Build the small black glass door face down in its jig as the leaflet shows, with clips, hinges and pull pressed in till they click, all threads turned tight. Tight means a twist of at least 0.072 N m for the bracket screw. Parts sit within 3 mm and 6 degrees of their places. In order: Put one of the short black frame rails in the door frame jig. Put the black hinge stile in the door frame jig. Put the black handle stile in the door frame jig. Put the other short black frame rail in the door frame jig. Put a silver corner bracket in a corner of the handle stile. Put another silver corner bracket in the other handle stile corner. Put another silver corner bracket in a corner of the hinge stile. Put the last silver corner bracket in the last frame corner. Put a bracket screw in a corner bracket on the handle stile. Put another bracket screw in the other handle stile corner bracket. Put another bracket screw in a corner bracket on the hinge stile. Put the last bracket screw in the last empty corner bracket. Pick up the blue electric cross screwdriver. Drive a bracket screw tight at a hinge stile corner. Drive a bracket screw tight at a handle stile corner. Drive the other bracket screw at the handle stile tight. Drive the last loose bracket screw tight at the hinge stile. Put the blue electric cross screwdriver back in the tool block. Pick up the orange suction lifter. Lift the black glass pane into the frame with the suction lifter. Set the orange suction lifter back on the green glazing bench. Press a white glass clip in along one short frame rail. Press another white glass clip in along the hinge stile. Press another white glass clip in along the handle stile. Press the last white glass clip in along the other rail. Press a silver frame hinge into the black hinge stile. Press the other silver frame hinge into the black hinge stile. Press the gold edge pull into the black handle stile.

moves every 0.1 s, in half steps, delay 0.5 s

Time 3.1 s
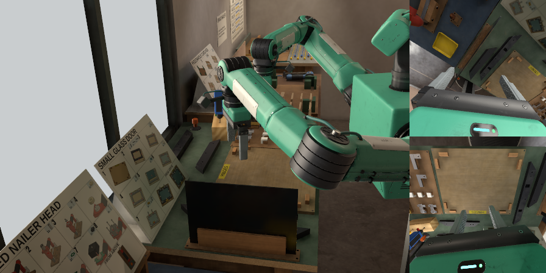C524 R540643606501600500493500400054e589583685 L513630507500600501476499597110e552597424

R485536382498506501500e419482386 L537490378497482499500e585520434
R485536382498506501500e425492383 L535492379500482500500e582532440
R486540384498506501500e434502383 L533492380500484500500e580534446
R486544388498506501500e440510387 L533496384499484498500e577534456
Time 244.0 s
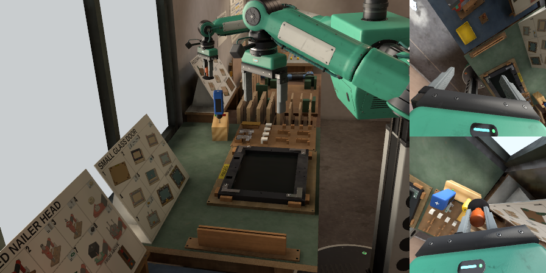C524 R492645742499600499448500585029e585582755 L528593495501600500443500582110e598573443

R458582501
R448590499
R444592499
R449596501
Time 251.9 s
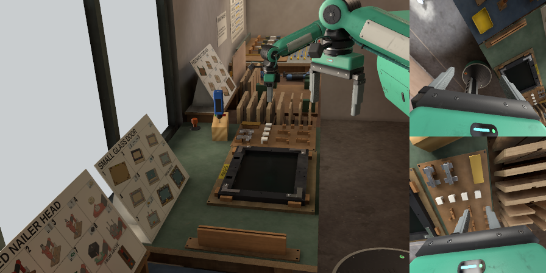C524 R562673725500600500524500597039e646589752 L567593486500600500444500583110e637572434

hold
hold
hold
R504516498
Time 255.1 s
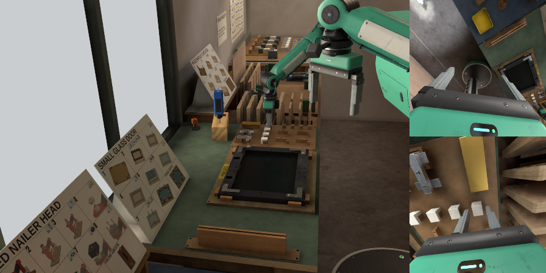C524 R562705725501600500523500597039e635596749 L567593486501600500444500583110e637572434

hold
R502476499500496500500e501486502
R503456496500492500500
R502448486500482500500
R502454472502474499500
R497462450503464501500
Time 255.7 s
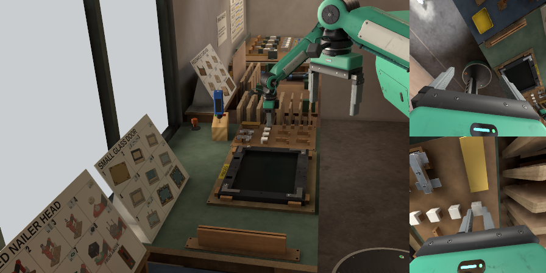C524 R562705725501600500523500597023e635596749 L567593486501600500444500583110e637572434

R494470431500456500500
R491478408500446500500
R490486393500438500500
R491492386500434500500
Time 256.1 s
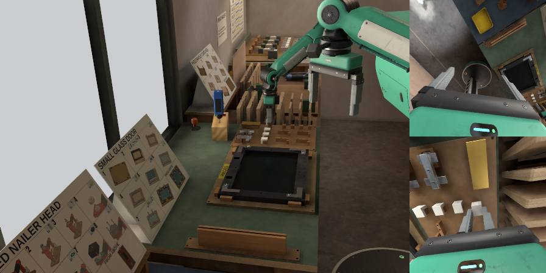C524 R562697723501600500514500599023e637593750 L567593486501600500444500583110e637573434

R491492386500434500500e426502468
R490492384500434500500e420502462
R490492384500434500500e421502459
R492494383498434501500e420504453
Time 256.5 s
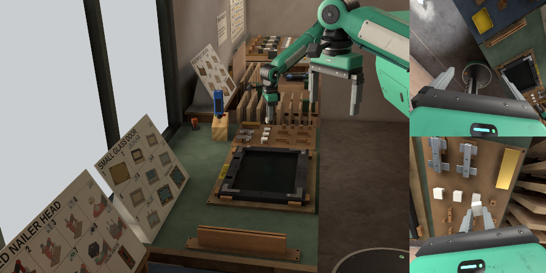C524 R560691707501600501480499598023e630594748 L567593486501600500444500583110e637573434

R492494387498436501500e418504445
R492500401500444500500
R493506416500452500500
R496516439500462500500
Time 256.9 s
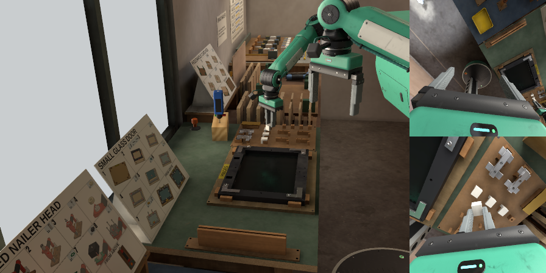C524 R558690683500600501436499577023e614594741 L567593486501600500444500583110e637572434

R498524461498470501500
R500532482498482501500
R502530495498490501500
R503520501
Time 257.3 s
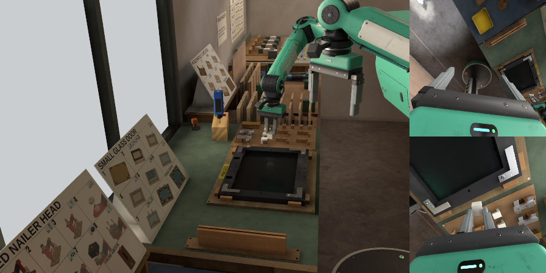C524 R556689663500600501411499546023e602595733 L567593486501600500444500583110e637572434

hold
hold
hold
hold
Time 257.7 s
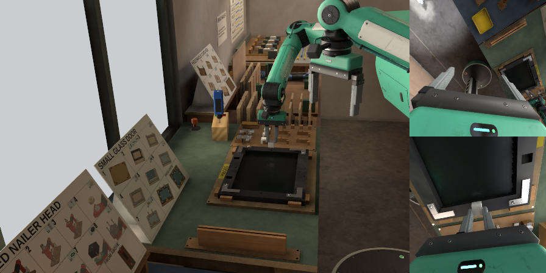C524 R555695653500600500403500524023e595599726 L567593485501600500444500583110e637572434

hold
R501498502
hold
hold
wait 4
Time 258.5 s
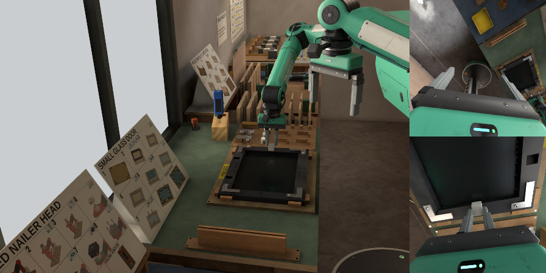C524 R555697653500600500403500524023e595599726 L567593486501600500444500583110e637572434

R501502502502500499500
R500506500501500497500
R502510499
R502510499
R502510504
R502510504
R504510503
R503508501
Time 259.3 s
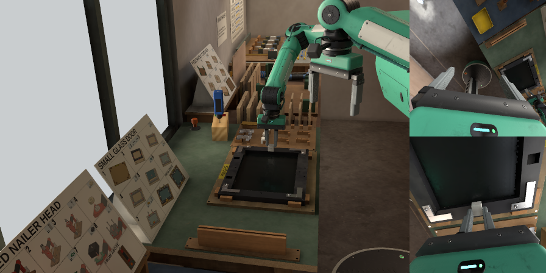C524 R554698653501600501403501524023e594600725 L567593486501600500444500583110e637572434

R501498502
hold
hold
R503498501
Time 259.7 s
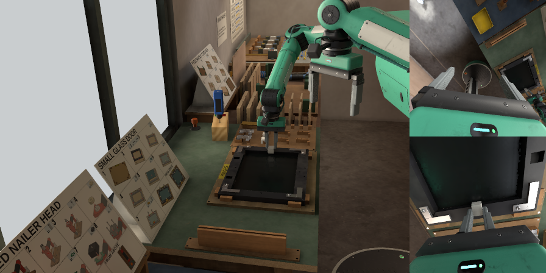C524 R555701653501600500403501524023e594601725 L567593486501600500444500583110e637572434

hold
hold
hold
R501500502
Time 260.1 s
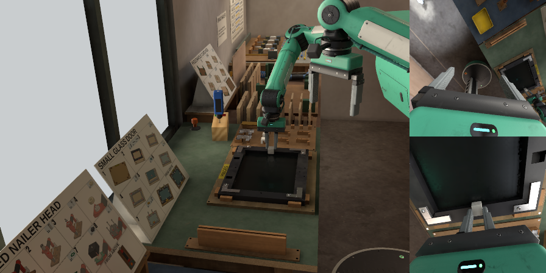C524 R555701653501600500403501524023e594601725 L567593486501600500444500583110e637572434

R501504502
R503506501
R503506501
hold
R501502502
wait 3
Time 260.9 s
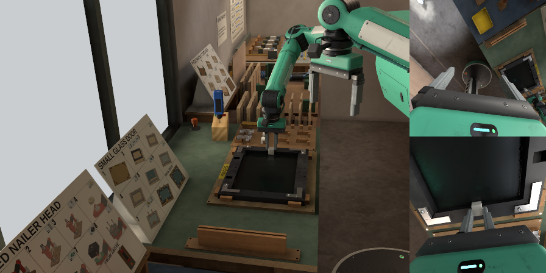C524 R555702653501600501403501524023e594602725 L567593486501600500444500583110e637572434

R503502501
R503508501
R501514502
R501520502
R501522502
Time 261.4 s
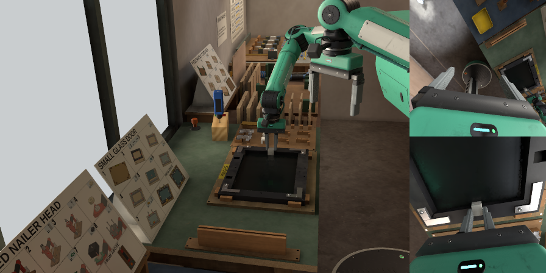C524 R555702653501600500403501524023e594602724 L567593485501600500444500583110e637572434

R501524502
hold
hold
R501524502
hold
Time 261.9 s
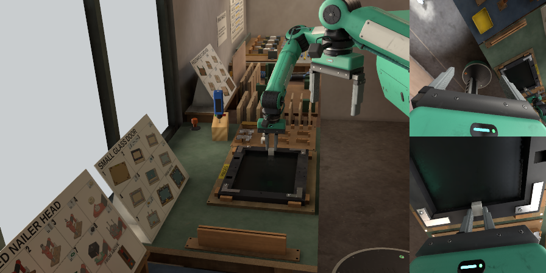C524 R555702653501600500403500524023e594602724 L568593485500600500444500583110e637572434

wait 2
R501500502
R501498502
hold
R501498502500500500515
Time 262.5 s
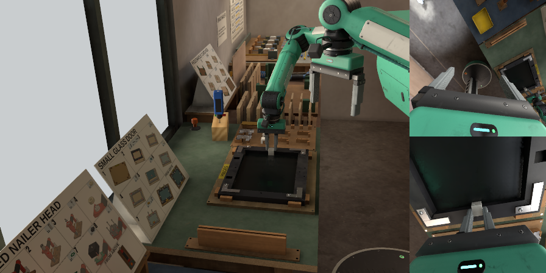C524 R555703653501600501403501524023e593603724 L567593485500600500444500583110e637572434

hold
hold
hold
R503496501
R503478501500504500500
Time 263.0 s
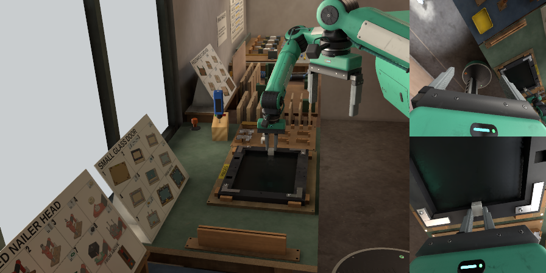C524 R555703653501600500403501524024e594602724 L567593486501600500444500583110e637572434

R503460505500512500500
R503454514500522500500
R504458529500532500500
R505464549500542500500
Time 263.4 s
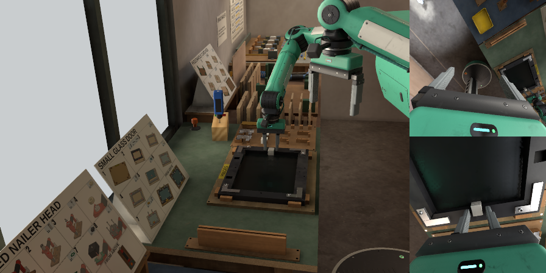C524 R554702654501600501403501524038e594602724 L567593486501600500444500583110e637572434

R505468567500552500500
R508476581500558500500e553482543
R508484590500562500500
R508488595500564500500
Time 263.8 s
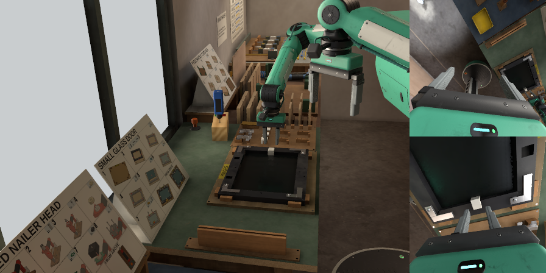C524 R555694656501600500407501538038e597599728 L567593485501600500444500583110e637572434

R508488595500564500500
R509488592500564500500
R507488593501564502500
R507492593501562502500
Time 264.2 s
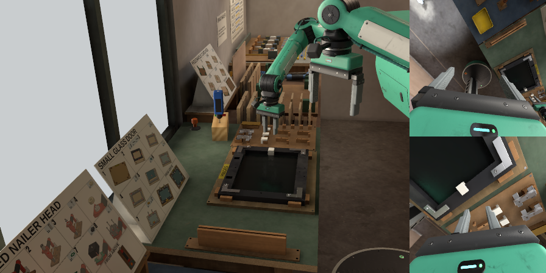C524 R556689670501600500426501567038e606596735 L567593486501600500444500583110e637572434

R508496590500562500500
R508502577500554500500e537490515
R505510563500544500500
R503518541500536500500
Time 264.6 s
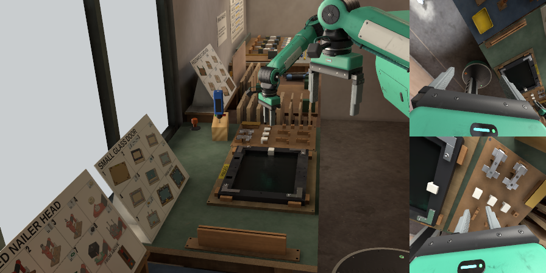C524 R557687690501600499465501594038e620594744 L567593486501600500444500583110e637572434

R504528525502528499500
R503532510503516501500
R502532504
R503518501
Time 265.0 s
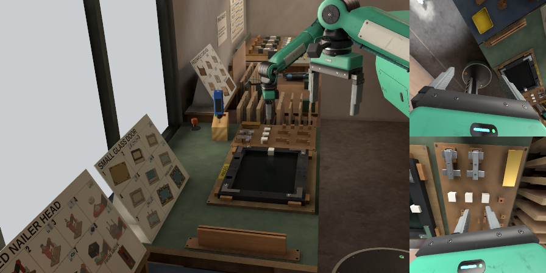C524 R558687707500600499506501600038e631593749 L567593486501600500444500583110e637572434

R502506499
hold
hold
hold
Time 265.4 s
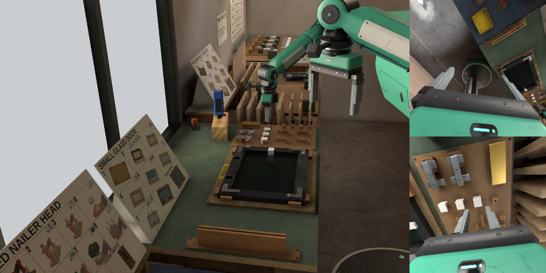C524 R559693712501600500524500597038e632594749 L567593486501600500444500583110e637573434

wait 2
R504514500
R506530499499500498500
R504536498
R501530497
R502526499
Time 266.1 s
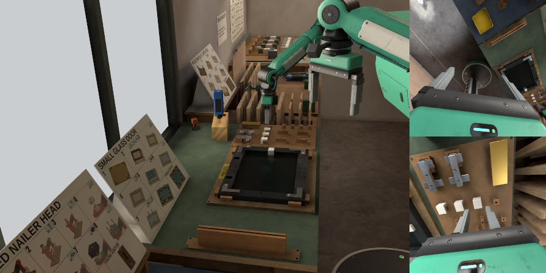C524 R559695712500600500523500597038e631595749 L567593486501600500444500583110e637573434

R502520499
R503512501
hold
hold
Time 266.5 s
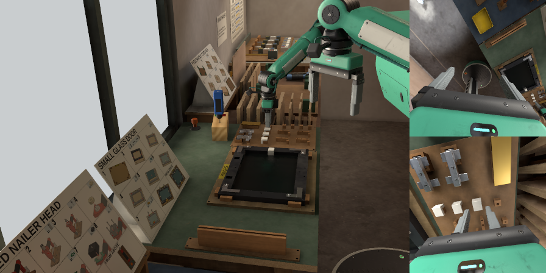C524 R559701712501600500523500597038e629597747 L567593486501600500444500583110e637573434

R500498500500500500462
hold
hold
hold
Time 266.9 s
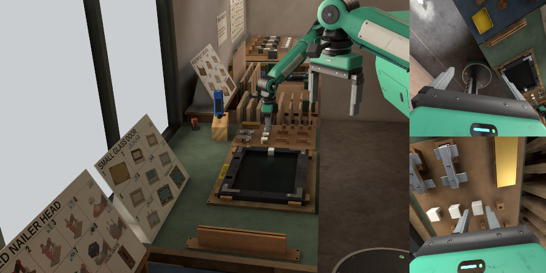C524 R559704712501600500523500597038e628598747 L567593486501600500444500583110e637573434

hold
hold
R502478499501496502500
R501458497501490502500
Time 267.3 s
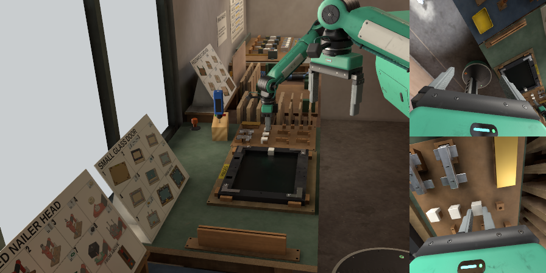C524 R559705712502600500523500597023e628598747 L567593486501600500444500583110e637573434

R499452489500478500500
R495456478500464500500
R484462461500450500500e478488493
R476470445500442500500e458494483
R470478432502436499500e443498475
R468486424500432500500e438504471
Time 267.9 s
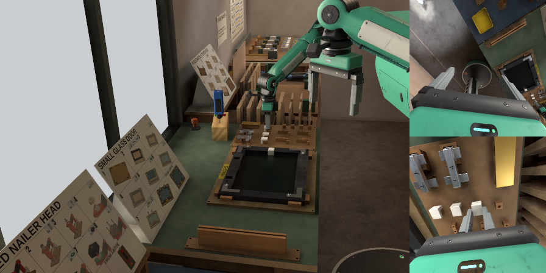C524 R559699711501600500518500598023e630596748 L567593486501600500444500583110e637573434

R467490422500430500500e437500469
R468494424500430500500
R467494422501430502500
R467494422499430503500
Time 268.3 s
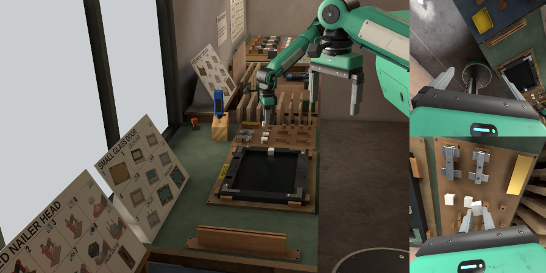C524 R556693704501600500487500599023e626595747 L567593486500600500444500583110e637572434

R467494422500432500500
R467494422500432500500
R467494422500430500500
R468496424500430500500e441500447
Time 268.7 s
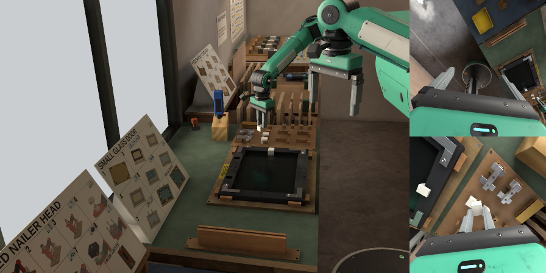C524 R547691686501600501435500576023e610595738 L567593486501600500444500583110e637573434

R467494422498430501500e441498442
R467494422499430503500e446500442
R468496424501430502500e449506440
R468494424500430500500e449502436
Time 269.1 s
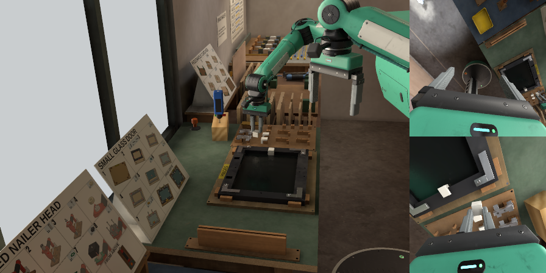C524 R540690670500600501406500535023e597596729 L567593486501600500444500583110e637573434

R468494424500430500500
R467494422500430500500
R467496422500430500500
R466496425500430500500
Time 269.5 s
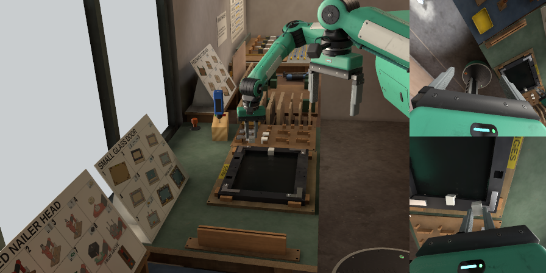C524 R532689654499600501401499484023e586596717 L567593486501600500444500583110e637572434

R470502428500432500500
R474508435500436500500
R479518450499446503500
R485524467499458503500
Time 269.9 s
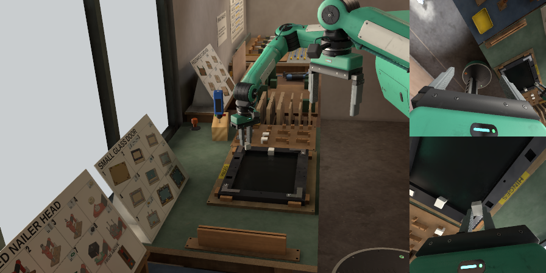C524 R525689637500600500422500438023e577597703 L567593485501600500444500583110e637572434

R494530483500474500500
R498530496500486500500
R501518502
R501506502498498501500
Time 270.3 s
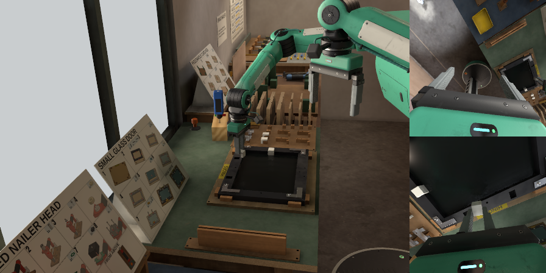C524 R518690622500600500460500409023e571600690 L567593485501600500444500583110e637572434

hold
R504498503500500500500
hold
hold
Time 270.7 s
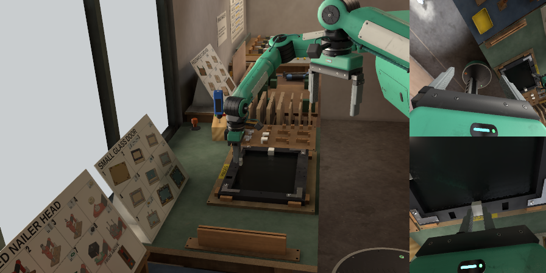C524 R516696619500600500476500403023e570604686 L567593485501600500444500583110e637572434

hold
R501498502
hold
hold
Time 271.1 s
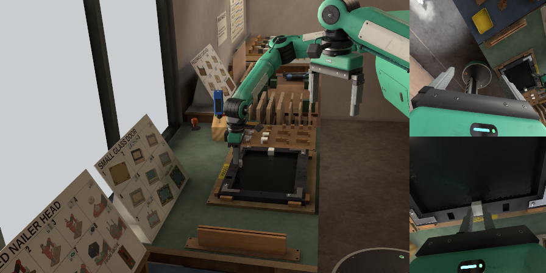C524 R516697619500600500477500403023e570604686 L567593485501600500444500583110e637572434

hold
R502500504
R500504504
R498508505502498499500
R498510505
R499510503
R499508503
R499508503
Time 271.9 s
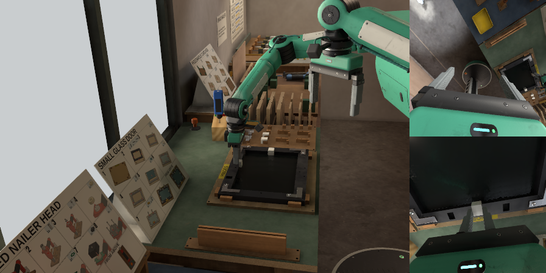C524 R516697619500600500476500403023e570604686 L567593485501600500444500583110e637572434

R499510503
R501510502
hold
R501498502
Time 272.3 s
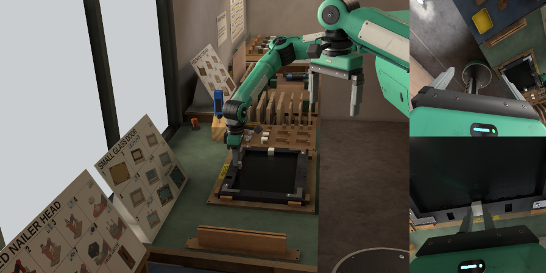C524 R516699620500600501477501403023e570606685 L567593485501600500444500583110e637572434

hold
hold
hold
hold
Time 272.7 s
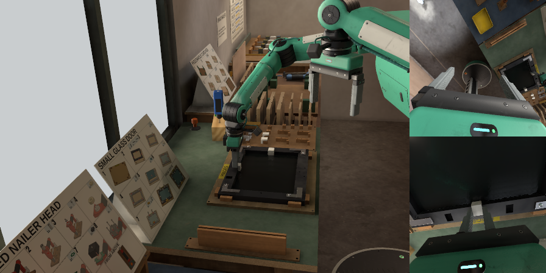C524 R515701620500600501477501403023e570606684 L567593485500600500444500583110e637572434

hold
hold
R502500504
R502504504
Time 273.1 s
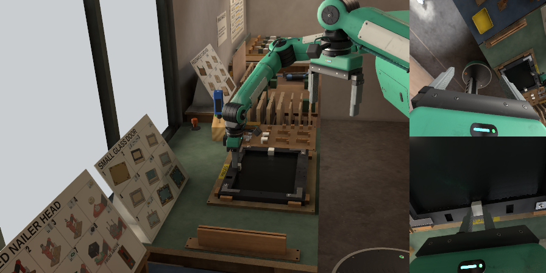C524 R515701620500600501477501403023e570607684 L567593485501600500444500583110e637572434

R502506504
R501508502
hold
R501502502
R501502502
hold
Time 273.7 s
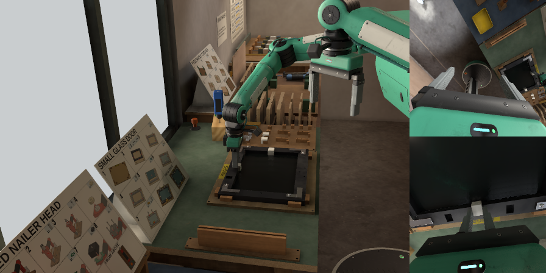C524 R515702620500600501477501403023e570607684 L567593485500600500444500583110e637572434

hold
R501504502
R501510502
R501516502
R501522502
R501526502
R499526503
R499528503
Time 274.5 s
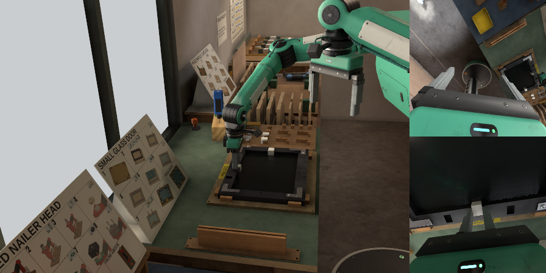C524 R515702620500600501477501403023e570607684 L567593485500600500444500583110e637572434

hold
hold
R501524502
hold
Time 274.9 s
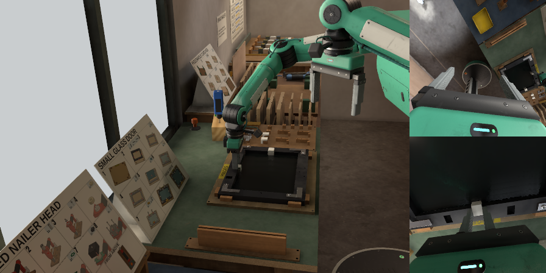C524 R515703620500600501477501403023e570608683 L568593485500600500444500583110e637572434

hold
R499500503
hold
R501498502
hold
R501498502498500501515
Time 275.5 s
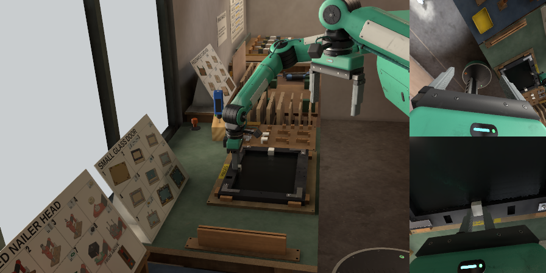C524 R515703620500600501477501403023e570608683 L567593485500600500444500583110e637572434

hold
hold
hold
R503496501
